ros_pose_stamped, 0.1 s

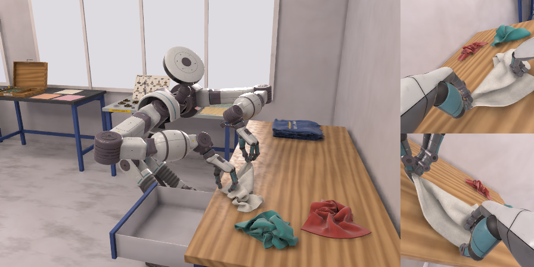R 547 -333 832, 6 0 -100, 99 -10 6, 38, tips 21 29 153, 30 88 155, 6 87 155. L 597 -126 908, 0 0 -100, -97 26 0, 0, tips 22 -54 151, 32 -64 153, 5 -67 154. Base. Camera 1023 -1729 1587, -38 87 -31, 92 40 0
right_pose: {position: {x: 0.5471, y: -0.3326, z: 0.8319}, orientation: {x: 0.740, y: 0.672, z: 0.022, w: 0.020}}
right_gripper: {position: 0.0383}
right_thumb: {thumb_x: 0.0215, thumb_y: 0.0285, thumb_z: 0.1534}
right_index: {index_x: 0.0303, index_y: 0.0876, index_z: 0.1548}
right_middle: {middle_x: 0.0055, middle_y: 0.0869, middle_z: 0.1548}
left_pose: {position: {x: 0.5970, y: -0.1258, z: 0.9080}, orientation: {x: 0.610, y: -0.793, z: 0.000, w: 0.000}}
left_gripper: {position: 0.0000}
left_thumb: {thumb_x: 0.0215, thumb_y: -0.0538, thumb_z: 0.1507}
left_index: {index_x: 0.0316, index_y: -0.0638, index_z: 0.1528}
left_middle: {middle_x: 0.0046, middle_y: -0.0675, middle_z: 0.1536}
base: {forward: 0.0000, left: 0.0000, turn_left: 0.000}

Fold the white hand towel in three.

right_pose: {position: {x: 0.5486, y: -0.3326, z: 0.8299}, orientation: {x: 0.740, y: 0.672, z: 0.022, w: 0.020}}
right_gripper: {position: 0.0384}
right_thumb: {thumb_x: 0.0217, thumb_y: 0.0285, thumb_z: 0.1534}
right_index: {index_x: 0.0303, index_y: 0.0886, index_z: 0.1550}
right_middle: {middle_x: 0.0056, middle_y: 0.0870, middle_z: 0.1548}
left_pose: {position: {x: 0.5967, y: -0.1257, z: 0.9082}, orientation: {x: 0.610, y: -0.792, z: 0.000, w: 0.001}}
left_thumb: {thumb_x: 0.0254, thumb_y: -0.0808, thumb_z: 0.1377}
left_index: {index_x: 0.0289, index_y: -0.0466, index_z: 0.1448}
left_middle: {middle_x: 0.0061, middle_y: -0.0571, middle_z: 0.1488}
